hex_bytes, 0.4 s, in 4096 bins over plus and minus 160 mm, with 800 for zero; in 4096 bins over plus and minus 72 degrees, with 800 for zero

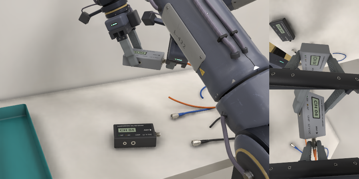R 101 298 807, -11 75 65, 17 -63 76, 14. L 11 295 830, 41 91 -9, 22 0 97, 65. Camera 1263, 1 43 90, 100 -2 0

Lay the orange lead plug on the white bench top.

7FF7EA8022E27FF6A2FFF80A7F87FF800800800809
